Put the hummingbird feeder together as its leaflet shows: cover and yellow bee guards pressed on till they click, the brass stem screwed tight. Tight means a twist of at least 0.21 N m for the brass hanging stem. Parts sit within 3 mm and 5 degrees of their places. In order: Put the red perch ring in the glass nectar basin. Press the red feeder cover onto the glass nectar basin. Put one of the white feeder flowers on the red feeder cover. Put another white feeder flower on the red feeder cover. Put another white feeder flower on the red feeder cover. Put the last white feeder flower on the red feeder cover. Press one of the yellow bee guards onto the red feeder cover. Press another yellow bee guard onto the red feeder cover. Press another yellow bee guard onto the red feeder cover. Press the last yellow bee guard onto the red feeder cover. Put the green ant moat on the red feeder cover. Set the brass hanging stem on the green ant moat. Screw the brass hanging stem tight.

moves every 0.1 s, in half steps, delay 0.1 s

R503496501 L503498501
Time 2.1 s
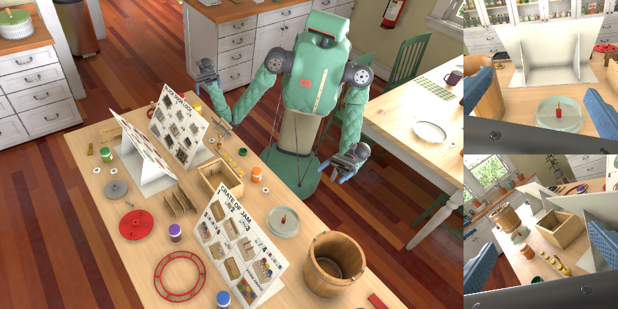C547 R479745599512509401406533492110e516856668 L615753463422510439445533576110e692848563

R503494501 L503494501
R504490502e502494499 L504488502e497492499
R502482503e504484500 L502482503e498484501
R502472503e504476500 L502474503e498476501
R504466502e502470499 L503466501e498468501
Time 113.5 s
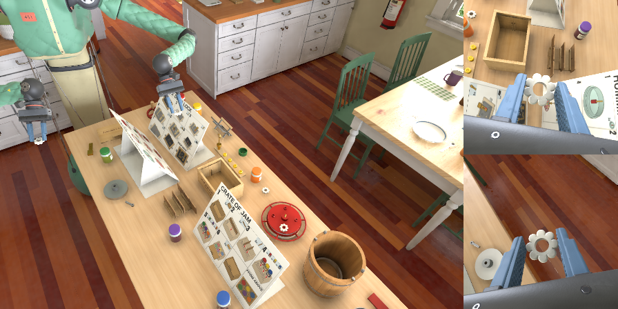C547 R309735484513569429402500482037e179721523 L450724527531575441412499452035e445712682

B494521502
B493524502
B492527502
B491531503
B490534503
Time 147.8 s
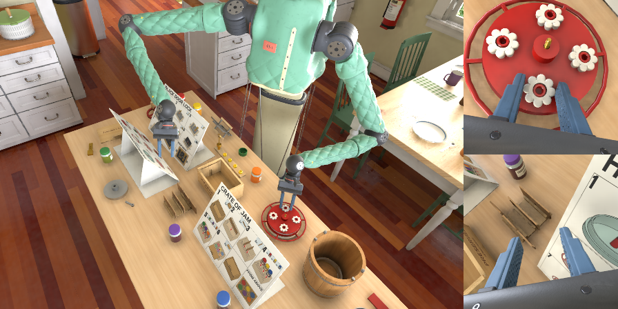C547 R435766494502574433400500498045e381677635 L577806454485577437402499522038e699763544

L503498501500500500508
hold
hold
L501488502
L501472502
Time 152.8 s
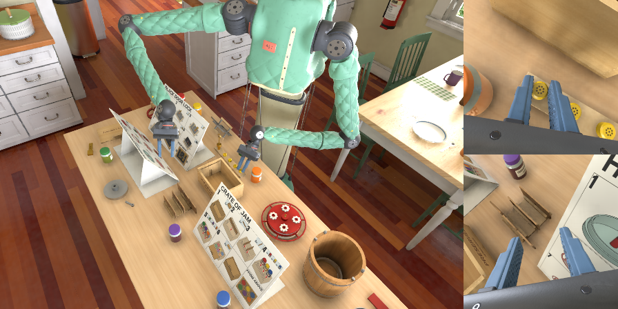C547 R435766494502574433400500498045e381677635 L525807515462577448419500559019e671779552

L518422455
L532430432498498501500
L541446416498496501500e521482451
L545460411498494501500
L550474411500494500500
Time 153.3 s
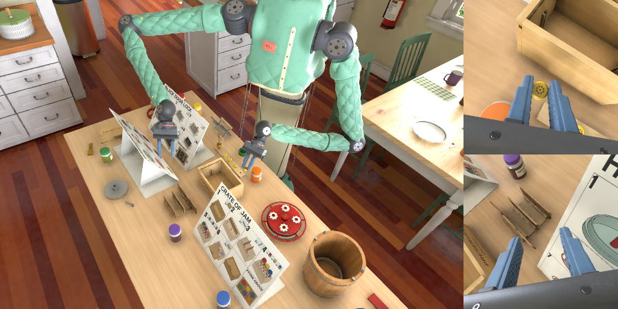C547 R435766494502574433400500498045e381677635 L532790498463576446418500557019e676774540

L553482409500494500500
L555490408500494500500e536468456
L555496408502494499500e534470461
L556500407502494499500e535466458
L556504407500494500500e536466460
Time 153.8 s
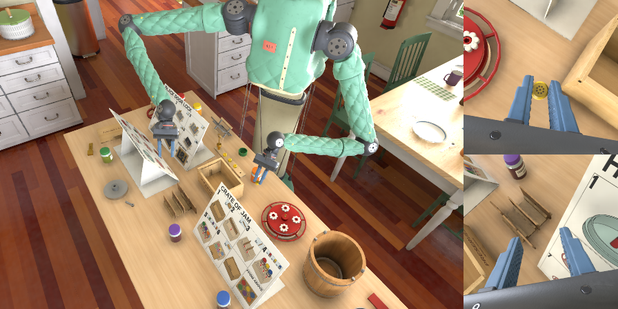C547 R435766494502574433400500498045e381677635 L545787473466576445415500553019e687765528

L557508408500496500500e535466466
L559510410500496500500e532466468
L554512418500496500500e527468471
L552514421500496500500e523472473
L545512430500496500500e516478478
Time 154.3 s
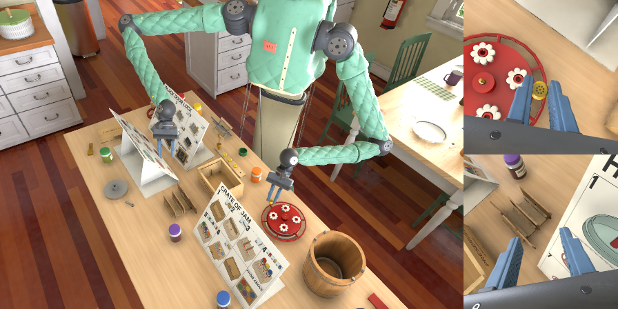C547 R435766494502574433400500498045e381677635 L560791448469577444413500549019e696756521

L540514441
L537514447500498500500
L533514455498498501500
L527512461
L521510470
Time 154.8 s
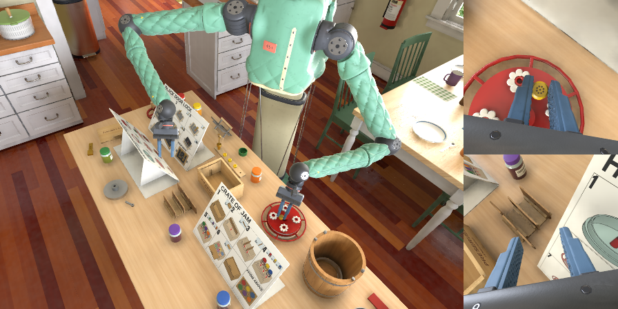C547 R435766494502574433400500498045e381677635 L569795433470577443412500547019e701750517

L516508480500498500500
L511508488
L507504493
hold
hold
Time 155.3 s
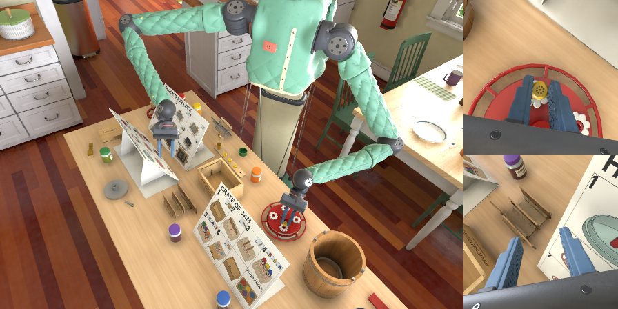C547 R435766494502574433400500498045e381677635 L572797428470577443411500546019e701750516

L502498503
hold
hold
L503500501
L503504501e489510502
L501508502499500498500
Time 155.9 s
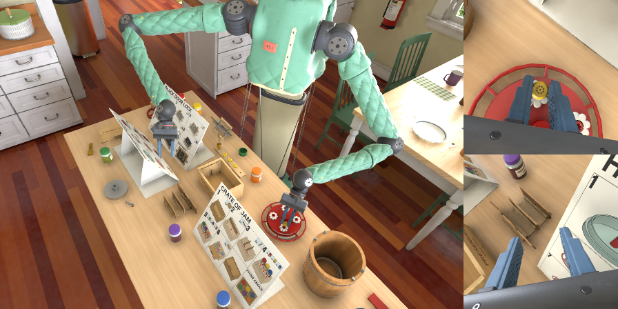C547 R435766494502574433400500498045e381677635 L572798429470577443411500546019e701750517

L501508502
L503506501
L503508501
L503508501
L503508501
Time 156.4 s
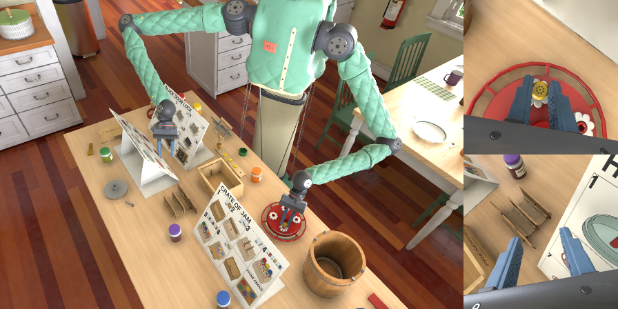C547 R435766494502574433400500498045e381677635 L572800429471577443411501546019e700751517

L503508501
L501508502
L501508502
L504508502
L503506501
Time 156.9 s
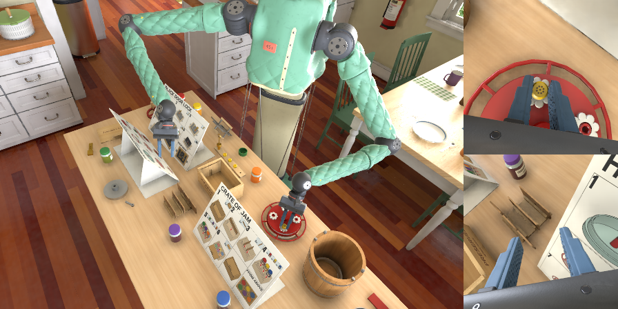C547 R435766494502574433400500498045e381677635 L572803429471577443411501546019e700752518

hold
L503498501500500500500
hold
hold
hold
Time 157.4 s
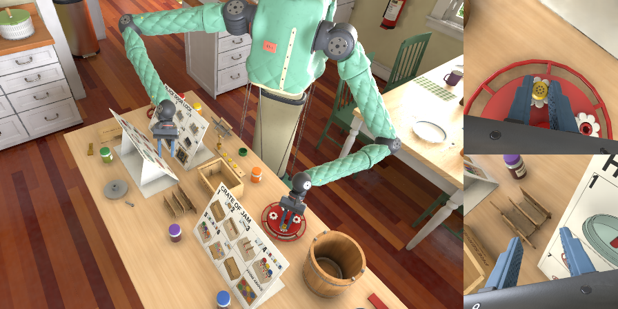C547 R435766494502574433400500498045e381677635 L572803429471576442411501547019e700752518

hold
hold
L501504502
L501508502
L502512503
L502516503
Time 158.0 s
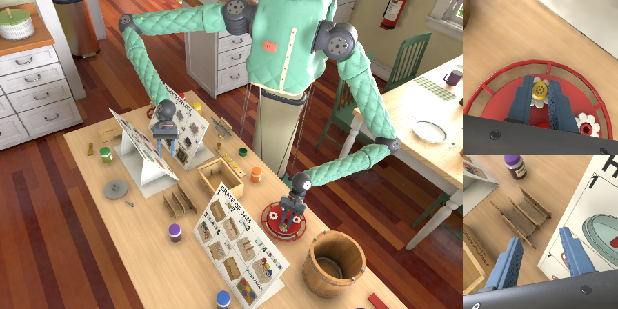C547 R435765495502574433400500498045e381677635 L572803429470576442411501546019e700752518

hold
L501516502504500500500
hold
hold
L501510502
L501504502
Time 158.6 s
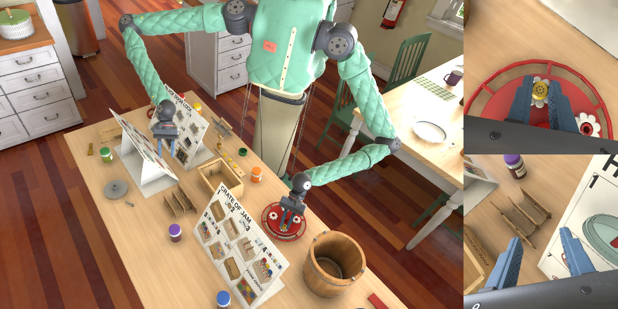C547 R435766495502574433400500498045e381677635 L572803429470576442411501546019e700752518

L501498502
L501494502
hold
hold
hold
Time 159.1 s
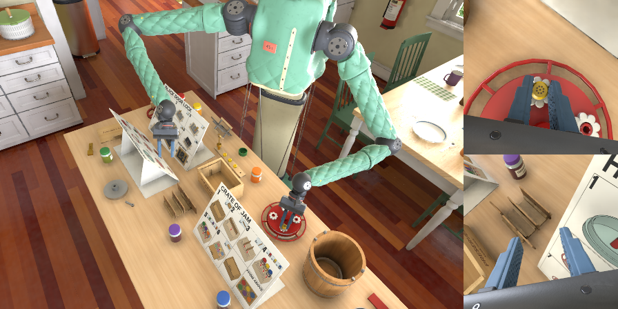C547 R435766494502574433400500498045e381677635 L572803429470577443411501547019e700751517

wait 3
L503498501500500500511
hold
L504498502
hold
L501496502
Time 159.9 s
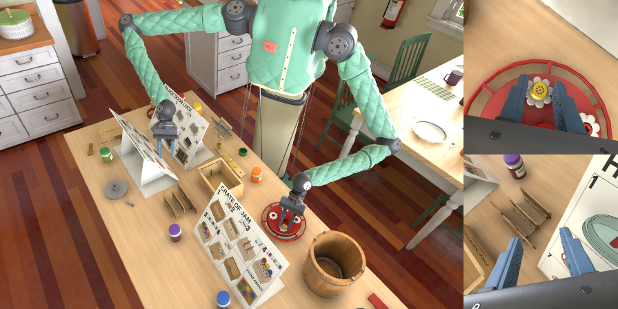C547 R435766495502574433400500498045e381677635 L572803429471577443411501547030e700751517

L501482502
L499466506
L486462530502500499500e491506497
L470466560503500498500e477520505
L454474584505502497500e469528511
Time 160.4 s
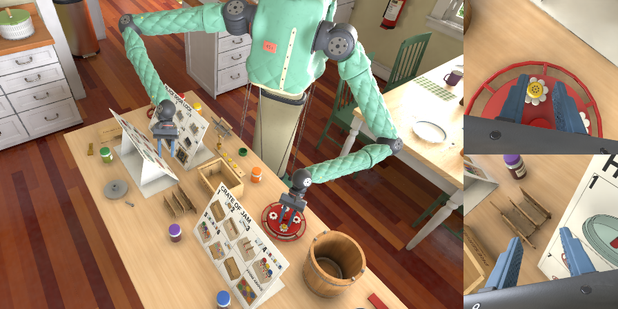C547 R435766494502574433400500498045e381677635 L569797433471577444412501547030e699752518

L448480593505504497500e465530513
L446484594503506498500e464534514
L445488595503510501500e463534517
L445490595503512501500e464532518
L446492597502512499503e463530519
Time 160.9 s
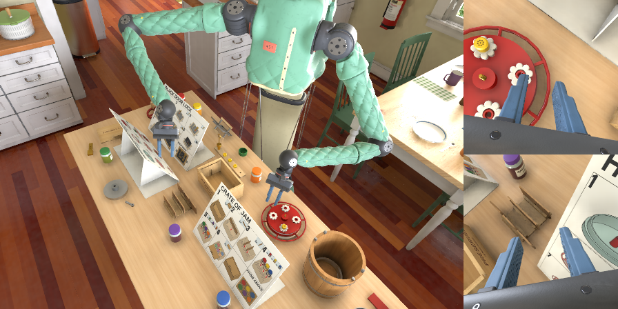C547 R435766495502574433400500498045e381677635 L555792458469580448414500552030e692760523

L446496597500514500500e463530519
L445496600498516501504e464530521
L444498598498518501500e465528520
L446500597499522503500e467526519
L445506600498524504500e468524521
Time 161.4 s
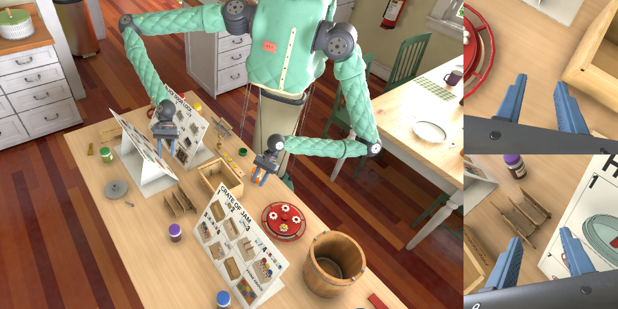C547 R435766495502574433400500498045e381677635 L539791485462579453423501564034e683768530

L446508597498524504500e469522518
L448508593498526504503e471518514
L452512588498526504500
L459516581498526504500
L466518572498524504500
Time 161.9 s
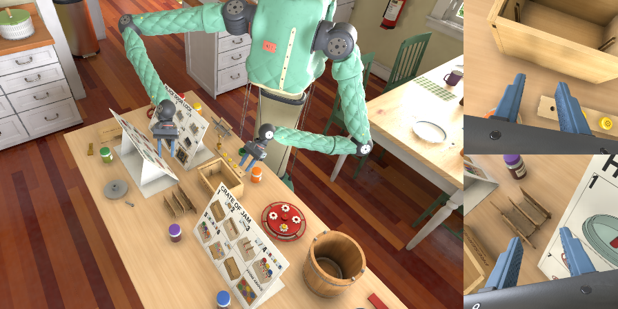C547 R435766495502574433400500498045e381677635 L525795510449577461440501580037e677772534

L471520562499522503500
L476522551501520502500e487506499
L483522540501518502500
L489522531501514502500
L494520520500508500500
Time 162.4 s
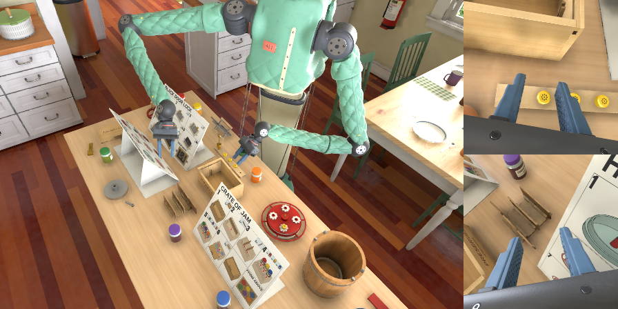C547 R435766494502574433400500498045e381677635 L518801524442576471456501590037e675773534

L498516511502506499500
L500508504
L503500501
hold
hold
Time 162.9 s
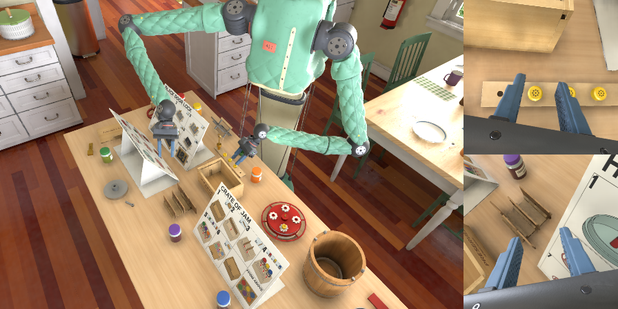C547 R435766494502574433400500498045e381677635 L517804526441576474459500591037e675773534

L503510501
L503522498
L503528498
L502528499
L503524501e497504509
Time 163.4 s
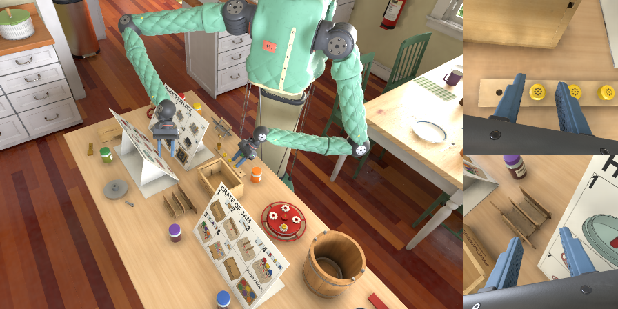C547 R435766494502574433400500498045e381677635 L517810526441576474459500591037e675773534

L503518501e497504509
L501510502e495504503
Le493502497
hold
L503498501500500500463
hold
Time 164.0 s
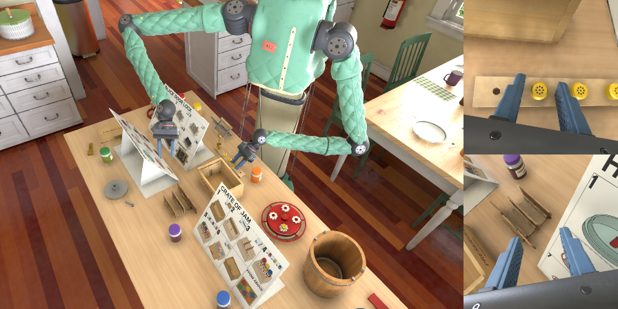C547 R435766494502574433400500498045e381677635 L517813526441576474459500591037e675773536

hold
hold
hold
hold
L503480501
L503460498498498501500
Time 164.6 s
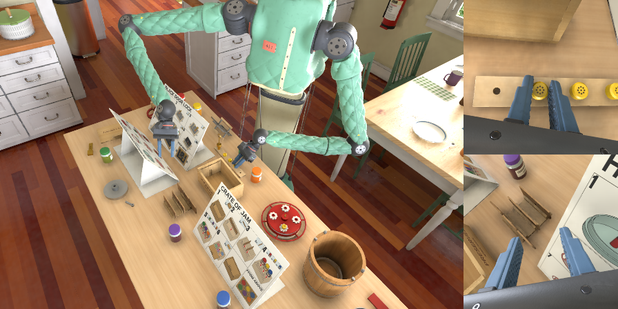C547 R435766495502574433400500498045e381677635 L517811526441576474459500591019e675773535

L511442484498494501500
L521432463499488503500
L532432439499484503500e512488478
L540438422498482501500e517484475
L546450413500484500500e522478467
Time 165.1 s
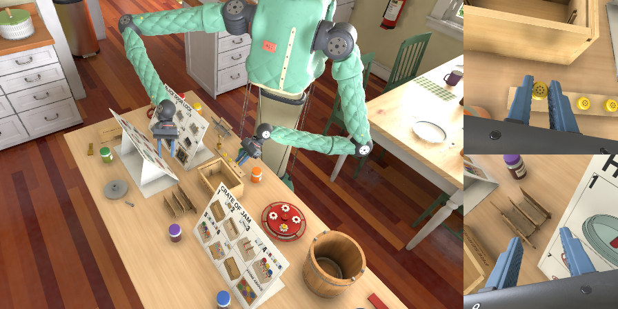C547 R435766494502574433400500498045e381677635 L523795513443575467449500586019e679770531

L550462408500484500500e527472461
L554472406500484500500e532468461
L554478406501486497500e531466463
L554486403501486497500e530466466
L557494404499484498500e532466468
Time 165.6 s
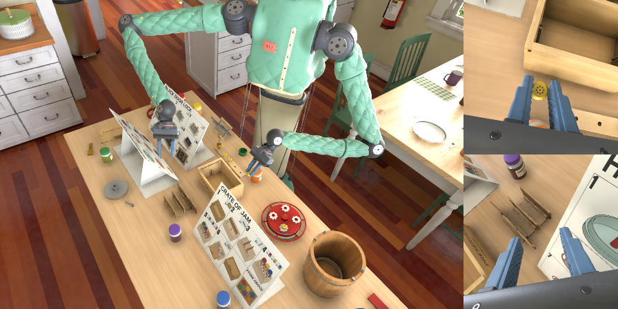C547 R435766494502574433400500498045e381677635 L536789488449576460438500578019e689761521

L558500405500484500500e530468473
L555502408500484500500e526472478
L553506413500484500500e521476481
L551510420500484500500e517480486
L546512427500484500500e512486490
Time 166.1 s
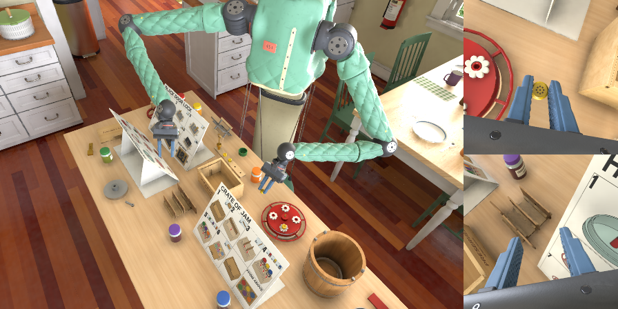C547 R435766494502574433400500498045e381677635 L550791463456577453427500568019e697753517

L542512435498484501500e507490493
L537514443498486501500e504494495
L531514452498488501500e501498497
L526514462500490500500e496500498
L522512471500492500500e496502498
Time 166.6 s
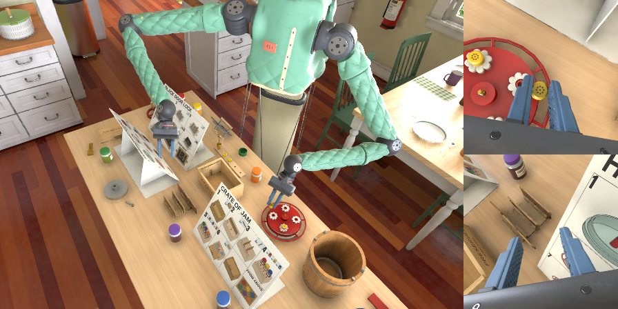C547 R435766494502574433400500498045e381677635 L559795448462576448419500559019e700751516

L518510479498494501500
L513510487498496501500
L506504494
hold
L503498501
